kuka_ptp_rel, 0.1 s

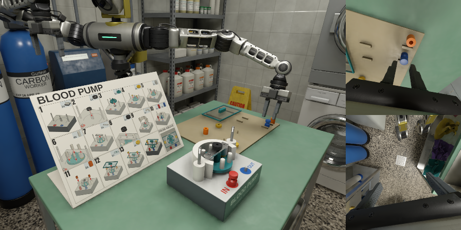R joints 122 52 -90 128 -59 97 -102, 295 -172 314, 0 0 -100, 0 100 0, 110. L joints 91 115 -119 49 126 -72 -103, 65 735 62, 25 -12 -96, 45 89 0, 32. Torso joints 476. Base. Camera 1026 580 440, -88 -26 -40, -29 96 1

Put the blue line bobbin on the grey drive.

R: PTP_REL {A1 0.00, A2 -0.05, A3 0.00, A4 -0.05, A5 0.00, A6 0.01, A7 0.00}
L: PTP_REL {A1 1.12, A2 -0.39, A3 -1.47, A4 -0.65, A5 0.25, A6 0.34, A7 -0.36}
